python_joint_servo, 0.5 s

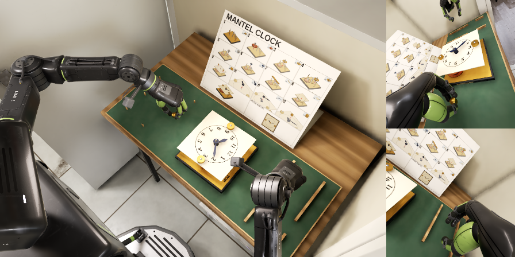R joints 33 39 -20 117 35 -95 32, 498 -256 132, 1 0 -100, 100 0 1, 28, tips 15 25 124, 23 68 125, 6 69 125, -10 40 66, -22 39 59. L joints 71 53 -78 104 86 -53 -13, 484 150 100, 0 0 -100, -50 87 0, 9, tips 15 -36 124, 24 -60 126, 6 -60 125, -10 -43 57, -22 -41 53. Torso joints 464. Base. Camera 153 -343 1007, 32 39 -87, 68 -73 -8
right.servo_j([0.584, 0.686, -0.354, 2.035, 0.606, -1.663, 0.550])
right.gripper.move(0.028)
right.move_thumb(0.015, 0.025, 0.124)
right.move_index(0.023, 0.068, 0.125)
right.move_middle(0.006, 0.069, 0.125)
right.move_ring(-0.010, 0.040, 0.066)
right.move_little(-0.022, 0.039, 0.059)
left.servo_j([1.248, 0.921, -1.362, 1.814, 1.500, -0.928, -0.220])
left.gripper.move(0.009)
left.move_thumb(0.015, -0.036, 0.124)
left.move_index(0.024, -0.060, 0.126)
left.move_middle(0.006, -0.060, 0.125)
left.move_ring(-0.010, -0.043, 0.057)
left.move_little(-0.022, -0.041, 0.053)
torso.move(0.464)
base.move(0.000, 0.000, 0.000)

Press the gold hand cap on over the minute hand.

right.servo_j([0.586, 0.687, -0.353, 2.037, 0.608, -1.665, 0.550])
right.move_thumb(0.015, 0.026, 0.124)
right.move_middle(0.006, 0.068, 0.125)
right.move_little(-0.021, 0.039, 0.059)
left.servo_j([1.337, 0.602, -1.407, 1.872, 1.037, -1.105, 0.614])
left.gripper.move(0.000)
left.move_thumb(0.016, -0.040, 0.122)
left.move_index(0.022, -0.055, 0.124)
left.move_middle(0.006, -0.058, 0.124)
left.move_little(-0.021, -0.041, 0.053)
torso.move(0.463)
